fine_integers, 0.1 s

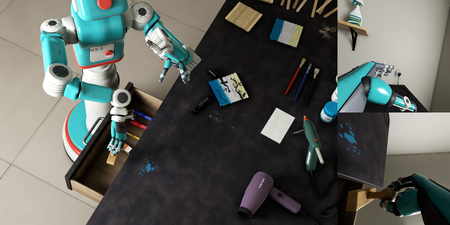R 480 -57 204, 32 -51 -80, 95 13 30, 20, tips 10 14 83, 15 45 84, 2 44 84, -8 36 80, -19 37 72. L 428 141 445, 87 -43 -23, -49 -78 -39, 63, tips 10 8 81, 14 -69 82, 3 -70 83, -8 -70 80, -19 -69 68. Camera 1265 -223 1768, -47 21 -86, 30 95 6
48020,-5653,20370,17299,18145,-2072,2016,1022,1437,8272,1458,4483,8381,220,4404,8361,-830,3560,7979,-1860,3716,7194,42792,14117,44456,22051,-10354,19365,6340,993,756,8135,1394,-6941,8211,262,-6972,8271,-830,-7022,8022,-1857,-6865,6761

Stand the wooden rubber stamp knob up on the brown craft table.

47835,-3373,20697,15786,19554,-1347,524,1096,2413,8092,1410,3879,8252,242,4050,8254,-830,3554,7980,-1855,3712,7195,42809,14122,44447,22049,-10364,19374,6340,993,756,8135,1394,-6941,8211,262,-6972,8271,-830,-7022,8022,-1857,-6864,6761
